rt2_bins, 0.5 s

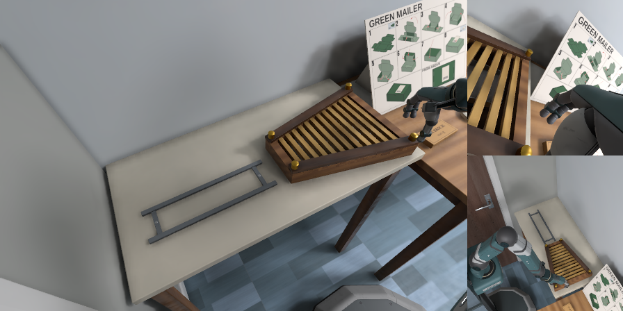R 432 -247 88, -1 0 -100, 82 -58 -1, 71, tips 16 1 124, 24 87 126, 6 86 125. Base. Camera 222 357 594, 58 -25 -78, -49 -87 -9

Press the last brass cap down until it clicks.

0 150 145 170 129 129 141 74 127 138 130 128 128 128 128 128 128 128 128 128
